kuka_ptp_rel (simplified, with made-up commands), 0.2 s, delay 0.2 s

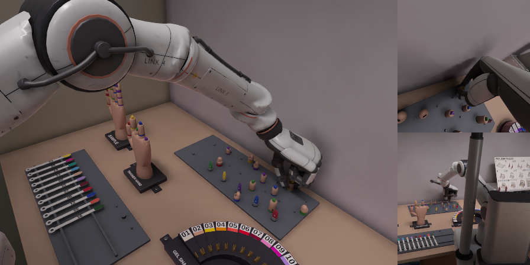R joints -21 62 62 -64 50 77, 843 182 30, 5 -3 -100, 82 -57 6, 1, tips 21 50 176, 23 82 177, 9 62 96, -14 58 85, -30 57 76. Torso joints 519. Base. Camera 372 -213 548, 34 77 -54, 92 -40 2

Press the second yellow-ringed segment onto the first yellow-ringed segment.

PTP_REL {A1 -0.76, A2 -3.33, A3 2.78, A4 0.13, A5 0.99, A6 -0.30}
GRIP(0.6)
SET_middle({middle_x 0.0, middle_y 0.2, middle_z -1.1})
SET_ring({ring_x -0.5, ring_y 1.0, ring_z -1.0})
SET_little({little_x -0.3, little_y 0.4, little_z -0.9})
